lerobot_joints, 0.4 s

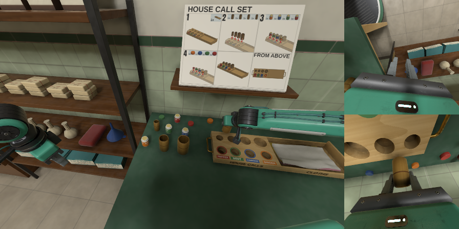R joints 103 68 -121 119 42 -59 84, 604 -384 921, 63 -14 -77, 23 97 1, 41. L joints 110 76 -107 132 90 -84 19, 438 339 1000, 13 -1 -99, 59 81 7, 24. Torso joints 617. Base. Head -8 40. Camera 138 -12 1418, 76 -11 -64, -14 -99 0
{"right_j1.pos": 102.7, "right_j2.pos": 67.7, "right_j3.pos": -120.9, "right_j4.pos": 119.3, "right_j5.pos": 42.2, "right_j6.pos": -59.0, "right_j7.pos": 83.7, "right_grip.pos": 37, "left_j1.pos": 110.5, "left_j2.pos": 76.1, "left_j3.pos": -107.0, "left_j4.pos": 131.9, "left_j5.pos": 89.7, "left_j6.pos": -84.0, "left_j7.pos": 19.3, "left_grip.pos": 22, "t1.pos": 617.1, "forward.pos": 0.0, "left.pos": 0.0, "turn_left.pos": 0.0, "pan.pos": -8.0, "tilt.pos": 40.0}

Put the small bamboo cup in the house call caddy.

{"right_j1.pos": 102.3, "right_j2.pos": 73.7, "right_j3.pos": -120.8, "right_j4.pos": 125.1, "right_j5.pos": 39.8, "right_j6.pos": -60.6, "right_j7.pos": 82.9, "right_grip.pos": 35, "left_j1.pos": 110.5, "left_j2.pos": 76.0, "left_j3.pos": -106.9, "left_j4.pos": 131.8, "left_j5.pos": 89.7, "left_j6.pos": -84.0, "left_j7.pos": 19.3, "left_grip.pos": 22, "t1.pos": 617.0, "forward.pos": 0.0, "left.pos": 0.0, "turn_left.pos": 0.0, "pan.pos": -8.0, "tilt.pos": 40.0}
